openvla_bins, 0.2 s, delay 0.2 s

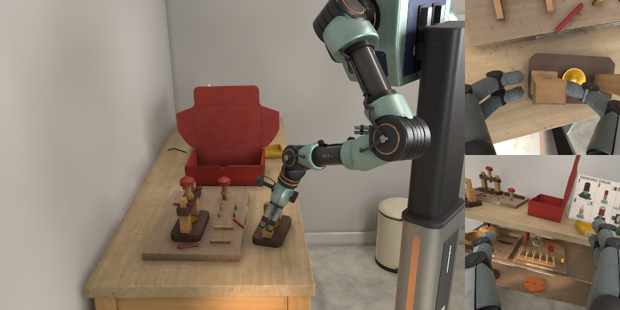R 515 -61 1789, -99 13 -3, -9 -55 83, 126, tips 0 -75 146, 12 74 147, -12 74 147. L 105 199 1345, -32 82 48, 32 -38 87, 48, tips 0 34 130, 12 -30 131, -12 -31 131. Base. Camera 727, -5 -94 -35

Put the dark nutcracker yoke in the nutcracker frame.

128 128 128 128 128 128 255 128 128 128 128 128 128 128 128 128 136 109 117 128 128 128 101 128 128 128 128 128 128 128 128 128 128 128 128
